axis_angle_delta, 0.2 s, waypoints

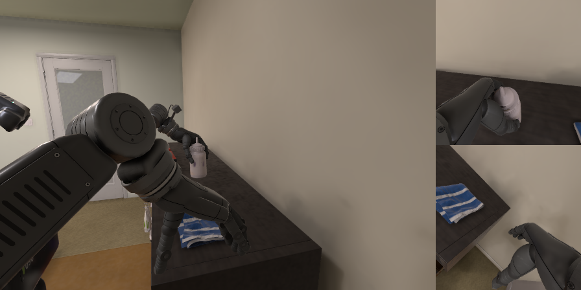R 410 -290 116, 0 0 -100, 98 18 0, 96, tips 15 -12 123, 21 106 124, 4 106 125, -12 107 121, -28 103 103. L 530 214 128, 25 -43 -87, -87 -49 -1, 55, tips 15 -11 125, 21 -79 125, 4 -83 125, -12 -78 122, -28 -77 109. Camera 345 -585 346, 30 93 -20, 95 -31 0

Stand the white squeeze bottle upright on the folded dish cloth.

right position: 0.0 0.0 0.0; rotation: 0.96 -0.27 0.01 0.1; thumb: 0.1 0.0 0.0; index: 0.0 -0.1 0.0; middle: 0.0 0.0 0.0; ring: 0.0 0.0 0.0; little: 0.0 0.2 0.0
left position: -1.2 -6.1 0.1; rotation: 0.03 0.00 -1.00 7.0; gripper: 4.0; thumb: 0.1 -1.2 -0.1; index: -0.1 0.8 -0.1; middle: 0.0 0.2 0.0; ring: 0.1 0.2 0.0; little: 0.0 0.0 0.0
